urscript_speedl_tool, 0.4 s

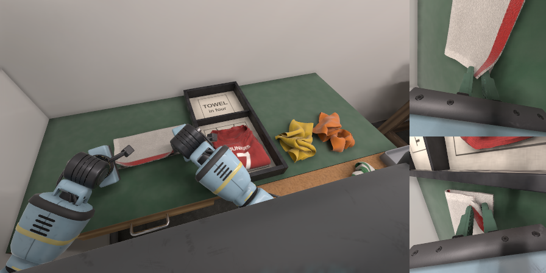R -77 570 408, -15 82 55, 40 56 -72, 18. L -308 566 326, -16 81 57, 31 59 -75, 17. Base. Head -15 52. Camera 1397, 0 79 61, 100 0 0

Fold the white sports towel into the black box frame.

speedl(in_tool([-0.002, 0.006, -0.016, 0.00, 0.00, 0.00]), a=5) # right
rq_move(194) # right
speedl(in_tool([-0.002, 0.006, -0.016, 0.00, 0.00, -0.01]), a=5) # left
rq_move(194) # left
set_base([0.000, 0.000, 0.000])
set_head([0.00, 0.00])
